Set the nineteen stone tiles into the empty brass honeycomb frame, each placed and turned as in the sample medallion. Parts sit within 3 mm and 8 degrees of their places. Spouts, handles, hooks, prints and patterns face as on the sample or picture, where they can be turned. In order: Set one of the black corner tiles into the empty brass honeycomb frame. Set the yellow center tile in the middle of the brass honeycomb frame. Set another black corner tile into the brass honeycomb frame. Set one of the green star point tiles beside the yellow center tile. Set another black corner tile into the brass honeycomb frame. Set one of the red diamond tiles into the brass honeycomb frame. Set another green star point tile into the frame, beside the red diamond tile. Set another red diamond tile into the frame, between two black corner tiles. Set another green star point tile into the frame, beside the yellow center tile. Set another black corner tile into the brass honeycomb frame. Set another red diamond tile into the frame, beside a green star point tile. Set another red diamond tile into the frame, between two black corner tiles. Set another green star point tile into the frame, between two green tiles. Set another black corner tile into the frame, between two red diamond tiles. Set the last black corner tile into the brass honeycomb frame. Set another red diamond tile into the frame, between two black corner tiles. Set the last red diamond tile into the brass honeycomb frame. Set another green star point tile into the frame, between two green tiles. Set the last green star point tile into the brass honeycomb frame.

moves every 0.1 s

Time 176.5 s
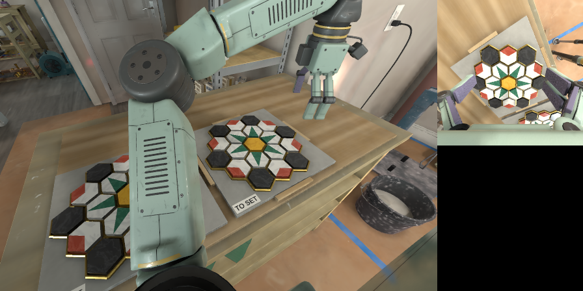C543 R556561353500600499498499400120e478533321 E474543

R505501504
R503501502
hold
hold
hold
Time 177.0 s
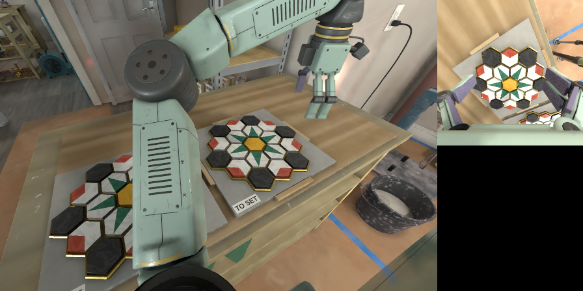C543 R557561354500600500498500400120e480533321 E474543

hold
hold
hold
hold
hold
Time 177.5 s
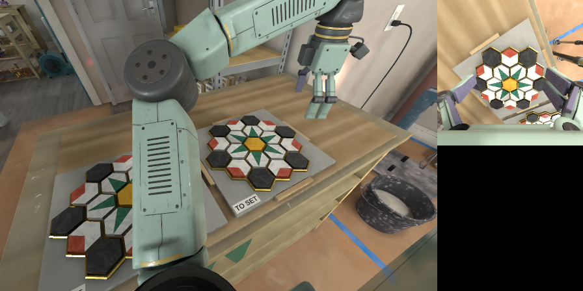C543 R557561354500600500498500400120e479533321 E474543

done
